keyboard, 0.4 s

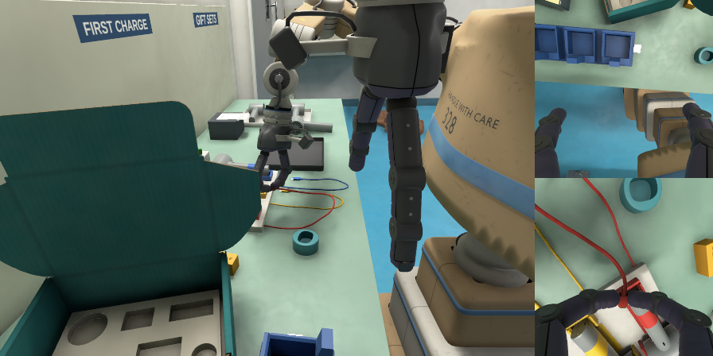R -12 346 591, -14 97 -21, -63 -25 -73, 6, tips 0 -12 129, 0 11 130. L 88 146 238, 0 100 0, 4 0 100, 126, tips 0 75 146, 0 -74 147. Base. Camera 419, -2 47 88, 100 5 0

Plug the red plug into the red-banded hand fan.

R> a48 r25 w5 k17 e13 l10 x6 thumb 0 1 -1 index 0 -3 -2
